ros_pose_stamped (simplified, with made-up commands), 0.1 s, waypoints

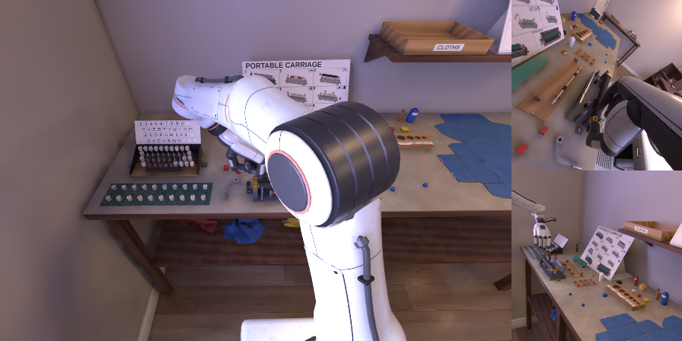R 549 153 95, -1 0 -100, -5 -100 0, 12, tips 24 43 155, 25 90 157, 9 62 105, -14 57 94, -30 56 84. Base. Camera 23 156 628, 71 -2 -71, -2 -100 0
pose: {position: {x: 0.5486, y: 0.1527, z: 0.0946}, orientation: {x: -1.000, y: 0.027, z: 0.003, w: 0.002}}
gripper: {position: 0.0117}
thumb: {thumb_x: 0.0243, thumb_y: 0.0432, thumb_z: 0.1546}
index: {index_x: 0.0246, index_y: 0.0901, index_z: 0.1566}
middle: {middle_x: 0.0092, middle_y: 0.0623, middle_z: 0.1054}
ring: {ring_x: -0.0143, ring_y: 0.0570, ring_z: 0.0937}
little: {little_x: -0.0302, little_y: 0.0558, little_z: 0.0842}
base: {forward: 0.0000, left: 0.0000, turn_left: 0.000}

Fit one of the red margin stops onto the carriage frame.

pose: {position: {x: 0.5792, y: 0.1764, z: 0.1004}, orientation: {x: -0.982, y: -0.191, z: 0.000, w: -0.001}}
gripper: {position: 0.0131}
thumb: {thumb_x: 0.0244, thumb_y: 0.0426, thumb_z: 0.1546}
index: {index_x: 0.0245, index_y: 0.0904, index_z: 0.1565}
middle: {middle_x: 0.0092, middle_y: 0.0624, middle_z: 0.1052}
ring: {ring_x: -0.0144, ring_y: 0.0571, ring_z: 0.0933}
little: {little_x: -0.0304, little_y: 0.0558, little_z: 0.0830}
base: {forward: 0.0002, left: 0.0003, turn_left: 0.000}
